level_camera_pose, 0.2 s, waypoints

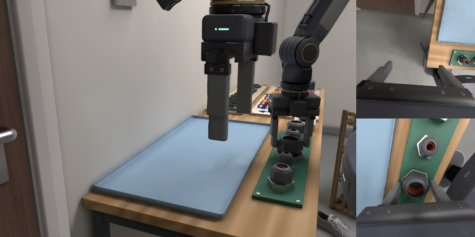R 279 291 778, 0 100 0, 100 0 -3, 70. L 68 114 400, 0 100 0, 41 0 91, 110. Base. Camera 1164, 0 28 96, 100 1 0
R570573444500600500600500497070 L517528350500600500541500591110 B500500500

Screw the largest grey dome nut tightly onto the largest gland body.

R570573444500600500590500543070
